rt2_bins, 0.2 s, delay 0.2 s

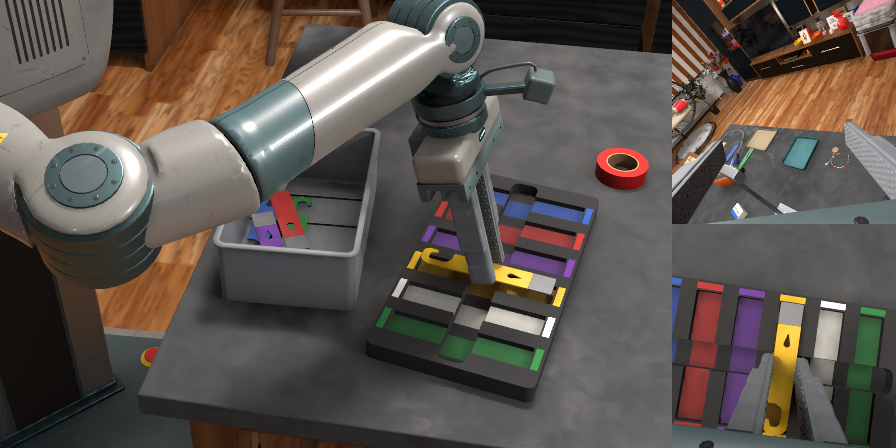R 540 309 43, 23 13 -96, 50 -87 0, 23. L 472 441 449, 94 1 -34, -15 -89 -43, 128. Camera 1078 -298 738, -62 47 -63, 62 79 -1

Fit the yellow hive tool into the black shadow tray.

0 128 128 124 128 128 128 255 128 128 128 128 128 128 0
